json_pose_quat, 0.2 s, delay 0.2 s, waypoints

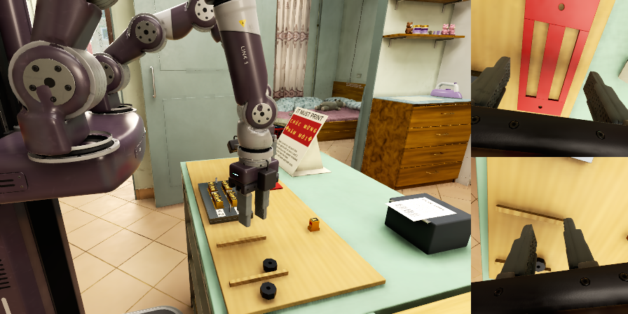R 369 -189 73, -1 1 -100, 91 41 0, 36. L 497 146 72, -1 1 -100, 100 1 -1, 94. Base. Camera 204 -662 375, 25 91 -32, 97 -26 0
{"right": {"position": [0.369, -0.189, 0.073], "rotation": [0.006, -0.542, -0.841, -0.003], "gripper": 0.036}, "left": {"position": [0.497, 0.146, 0.072], "rotation": [0.007, -0.704, -0.710, 0.001], "gripper": 0.094}, "base": [0.000, 0.000, 0.000]}

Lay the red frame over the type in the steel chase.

{"right": {"position": [0.371, -0.287, 0.064], "rotation": [0.004, -0.473, -0.881, 0.001]}, "left": {"position": [0.498, 0.132, 0.064], "rotation": [0.006, -0.702, -0.712, 0.002]}, "base": [0.000, 0.000, -0.001]}
